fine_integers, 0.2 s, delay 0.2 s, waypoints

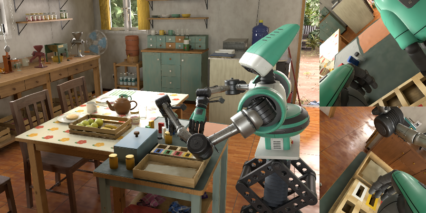R 359 27 944, 2 0 -100, -3 100 0, 40, tips 15 20 125, 21 74 126, 4 74 126, -13 75 122, -28 77 110. L 508 33 944, 0 0 -100, -2 100 0, 34, tips 14 -22 124, 22 -71 126, 4 -71 125, -13 -72 122, -28 -74 109. Base. Camera -79 1591 1594, 37 -88 -29, -92 -38 -2
35875,2726,94428,-528,31259,57,3961,1481,1956,12482,2080,7396,12592,393,7437,12555,-1262,7469,12183,-2762,7654,10971,50835,3308,94354,338,-31405,-74,3432,1416,-2186,12385,2193,-7136,12632,395,-7099,12541,-1263,-7162,12161,-2761,-7382,10945,0,0,0

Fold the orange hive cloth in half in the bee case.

35699,-4809,94097,-562,31341,-93,5119,1472,1148,12476,2087,8249,12542,393,8232,12557,-1263,8274,12184,-2759,8453,10956,50208,-4365,94117,394,-31370,6,4833,1470,-1250,12440,2122,-8015,12552,392,-8097,12543,-1267,-8166,12166,-2771,-8364,10952,12,11,-3
